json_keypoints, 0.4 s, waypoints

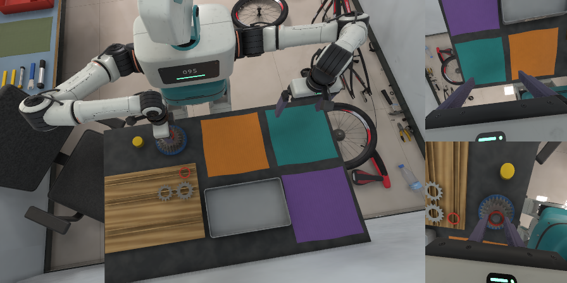R 291 -122 75, 0 -1 -100, -100 -1 0, 44. L 329 339 218, 0 0 -100, 0 -100 0, 128. Base. Camera 635 23 939, -32 2 -95, 15 99 -3
{"right": {"points": [291.3, -121.2, 195.3, 323.3, -122.0, 75.3, 259.5, -122.6, 75.3]}, "left": {"points": [329.3, 339.4, 337.6, 329.3, 265.3, 217.6, 329.2, 413.3, 217.5]}, "base": [0.0, 0.0, 0.000]}

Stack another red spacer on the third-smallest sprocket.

{"right": {"points": [291.6, -122.2, 184.3, 317.5, -122.3, 64.2, 265.0, -122.6, 64.4]}, "left": {"points": [328.7, 339.3, 338.0, 328.8, 265.2, 218.0, 328.6, 413.2, 217.9]}, "base": [-0.4, 0.0, 0.000]}
